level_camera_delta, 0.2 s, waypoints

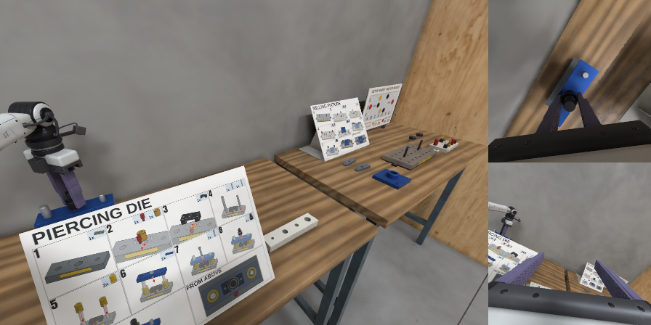R 255 7 115, -34 7 94, 84 -42 34, 128. L -503 394 494, 0 100 0, 96 0 -29, 37. Base. Head 28 28. Camera 1402, 0 47 88, 100 0 0

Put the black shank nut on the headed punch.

R500500500 L501501500500551500463 B500500500
